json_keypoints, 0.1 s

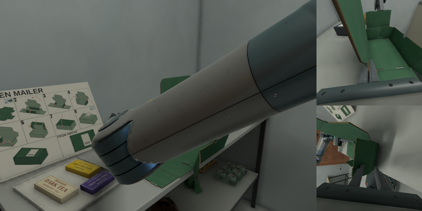R 558 -321 871, 1 71 -71, 1 -71 -71, 40. L 672 -41 795, -4 -84 -54, -100 2 5, 3. Base. Camera 160 586 1161, 63 -74 -24, -76 -65 1
{"right": {"points": [556.6, -405.7, 956.1, 557.9, -299.8, 892.2, 558.7, -342.0, 850.1]}, "left": {"points": [676.9, 60.1, 858.9, 660.7, -40.9, 795.2, 683.3, -41.3, 794.1]}, "base": [0.0, 0.0, 0.000]}

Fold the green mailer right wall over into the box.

{"right": {"points": [595.0, -367.6, 955.1, 596.9, -263.7, 889.2, 597.9, -301.6, 851.3]}, "left": {"points": [715.0, 58.6, 859.1, 702.2, -42.4, 794.8, 722.2, -42.5, 794.1]}, "base": [-0.1, 0.0, 0.000]}
